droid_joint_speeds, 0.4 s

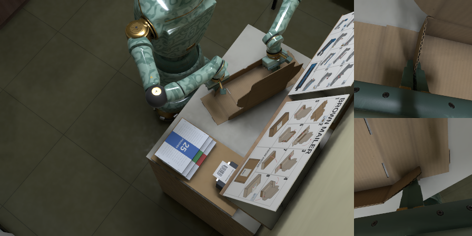R joints 108 27 -96 115 122 -101 127, 438 -72 42, 0 1 -100, -13 -99 -1, 0. L joints 116 48 -116 116 83 -69 87, 562 206 18, 44 -7 -90, -16 -99 0, 3. Torso joints 207. Base. Camera 1003 -631 1725, -31 18 -93, 61 79 -5

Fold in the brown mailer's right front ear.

[-0.01, -0.58, 0.02, -0.70, 0.06, -0.01, -0.12, 1.00, 0.01, 0.00, 0.00, 0.01, 0.00, -0.01, 0.01, 0.97, -0.001, 0.000, 0.000, 0.000]
